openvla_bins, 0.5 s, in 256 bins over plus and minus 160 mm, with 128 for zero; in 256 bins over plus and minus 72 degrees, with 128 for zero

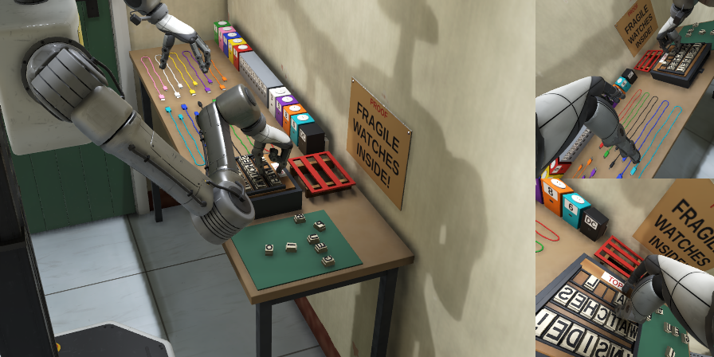R 8 -24 1768, -8 84 53, 94 -12 33, 17, tips 15 27 134, 16 73 135, 7 48 67, -11 47 60. L -237 -314 1925, 0 83 55, -100 -5 7, 104, tips 9 10 133, 25 -112 135, 6 -113 135, -11 -113 131. Base. Camera 1048, 0 -83 -56

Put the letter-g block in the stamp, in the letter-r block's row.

161 149 62 128 126 126 25 128 131 128 128 126 128 128 127 138 128 125 136 128 128 128 128 128 128 255 128 128 128 128 128 128 128 128 128 128 128 128 128 128 128
